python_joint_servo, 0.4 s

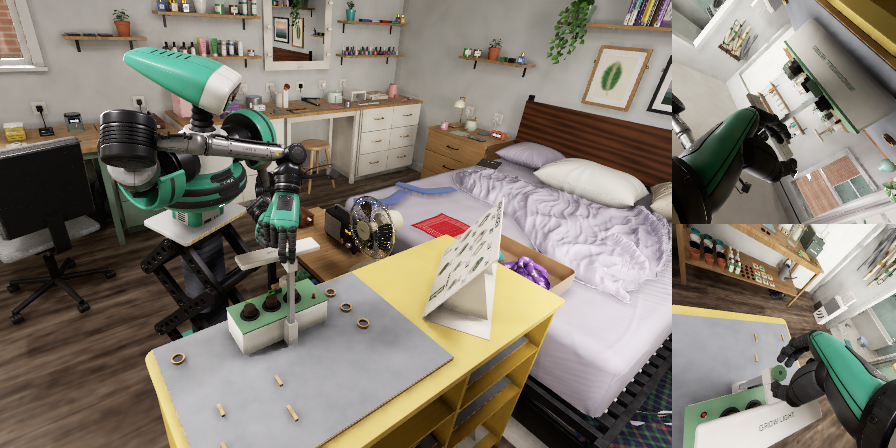R joints 139 35 -123 109 92 -98 127, 476 -190 1091, 0 -1 -100, 43 -90 1, 31, tips 15 25 124, 24 71 125, 6 71 125, -10 40 65, -21 39 59. L joints -6 29 -50 141 -35 -28 -49, 362 -37 996, 100 -4 0, 4 100 0, 30, tips 15 -24 124, 23 -70 125, 6 -70 126, -10 -40 66, -21 -39 60. Torso joints 268. Base. Camera 901 -813 1583, -39 78 -48, 88 47 6
right.servo_j([2.428, 0.607, -2.143, 1.906, 1.599, -1.711, 2.209])
right.gripper.move(0.031)
right.move_thumb(0.015, 0.025, 0.124)
right.move_index(0.024, 0.071, 0.125)
right.move_middle(0.006, 0.071, 0.125)
right.move_ring(-0.010, 0.040, 0.065)
right.move_little(-0.021, 0.039, 0.059)
left.servo_j([-0.107, 0.508, -0.872, 2.466, -0.611, -0.496, -0.861])
left.gripper.move(0.030)
left.move_thumb(0.015, -0.024, 0.124)
left.move_index(0.023, -0.070, 0.125)
left.move_middle(0.006, -0.070, 0.126)
left.move_ring(-0.010, -0.040, 0.066)
left.move_little(-0.021, -0.039, 0.060)
torso.move(0.268)
base.move(0.000, 0.000, 0.000)

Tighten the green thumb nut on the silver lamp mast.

right.servo_j([2.422, 0.611, -2.142, 1.905, 1.599, -1.704, 2.202])
right.gripper.move(0.020)
right.move_thumb(0.015, 0.030, 0.124)
right.move_index(0.024, 0.063, 0.125)
right.move_middle(0.006, 0.065, 0.125)
right.move_ring(-0.010, 0.041, 0.066)
right.move_little(-0.021, 0.039, 0.060)
left.move_ring(-0.010, -0.040, 0.065)
left.move_little(-0.021, -0.039, 0.059)
